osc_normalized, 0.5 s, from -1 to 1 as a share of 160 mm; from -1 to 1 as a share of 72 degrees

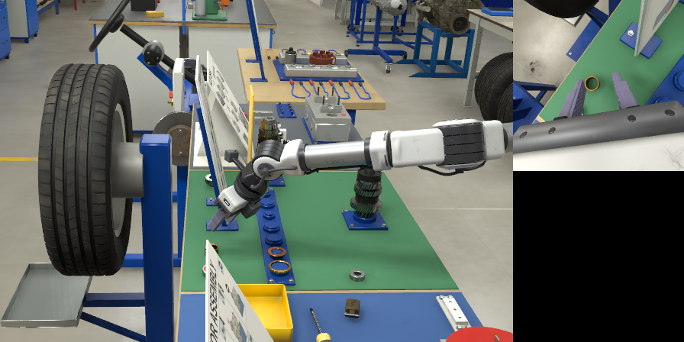R 985 -14 85, 42 -40 -82, -67 -74 1, 43. Base. Camera 1024 1284 748, -8 -92 -38, -100 7 4

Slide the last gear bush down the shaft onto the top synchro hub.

[0.115, 0.037, -0.099, -0.001, -0.004, 0.067, 0.21, 0.000, 0.000, 0.000]
